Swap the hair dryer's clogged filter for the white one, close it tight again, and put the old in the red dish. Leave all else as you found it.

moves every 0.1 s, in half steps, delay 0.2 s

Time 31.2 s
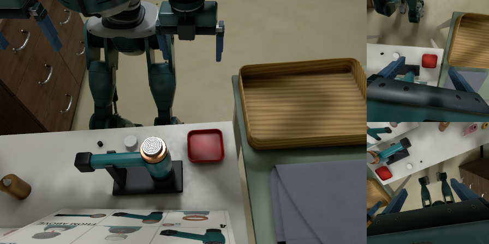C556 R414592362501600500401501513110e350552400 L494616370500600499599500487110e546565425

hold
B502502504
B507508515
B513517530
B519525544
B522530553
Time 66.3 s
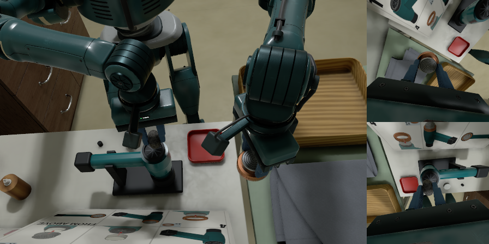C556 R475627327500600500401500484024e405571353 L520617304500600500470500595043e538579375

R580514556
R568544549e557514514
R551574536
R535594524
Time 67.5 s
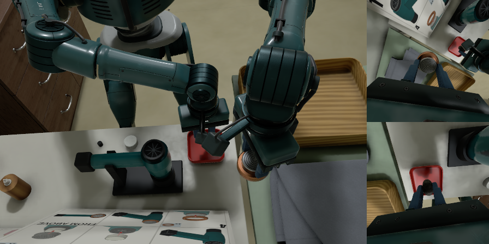C556 R499664344499600500401499484024e428590356 L521617304500600500470500595043e538579375

hold
hold
R500500500
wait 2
R501514506501500498500
R502530508
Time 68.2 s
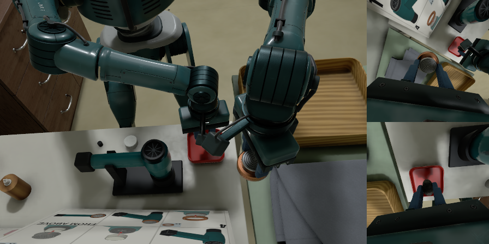C556 R499664344499600500401499484024e428590356 L521617304500600500470500595043e538579375

R500542507
R501542506
R501536503
R500524500
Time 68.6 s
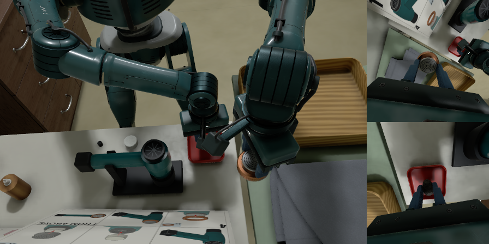C556 R499671345500600500401500484024e428593356 L521617304500600500470500595043e538579375

hold
R500502500
hold
hold
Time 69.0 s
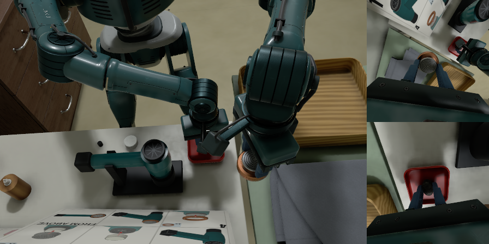C556 R500675345500600500401500484024e429596356 L521617304500600500470500595043e538579375

R500502500500500500522
hold
hold
hold
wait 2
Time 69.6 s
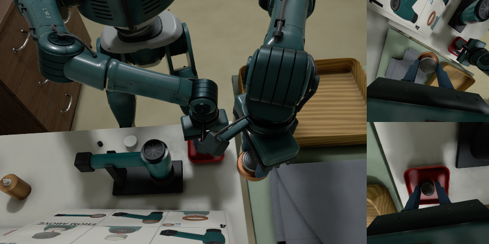C556 R500675345500600500401500484045e429596356 L521617304500600500470500595043e538579375

R500490500
R500476500e497478501
R491464504
R475464513
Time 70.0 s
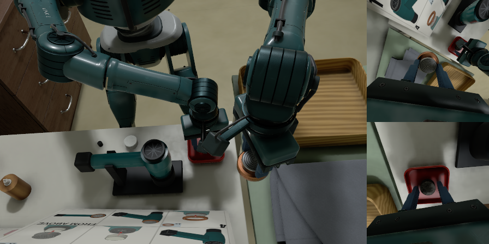C556 R500673345500600500401500484046e429594356 L521617304500600500470500595043e538579375

R457466525
R439470535
R424474540
R415476539
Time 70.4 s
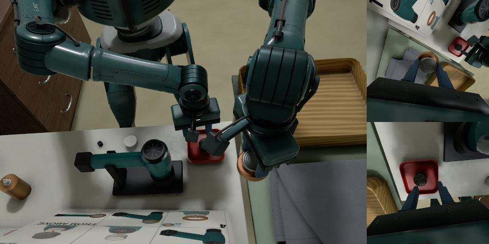C556 R491666350500600500401500484046e420586353 L521617304500600500470500595043e538579375

R407480529
R402484517
R401490500e406472496
R402494484e410480501
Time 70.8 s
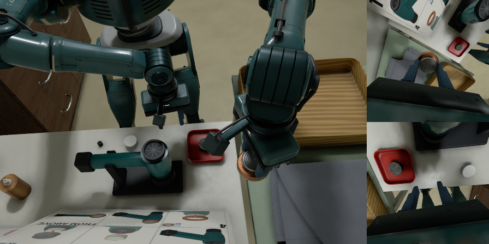C556 R472661357501600499401501484046e402578350 L521617304500600500470500595043e538579375

R405500475e408488504
R412504472
R431508474
R456516484
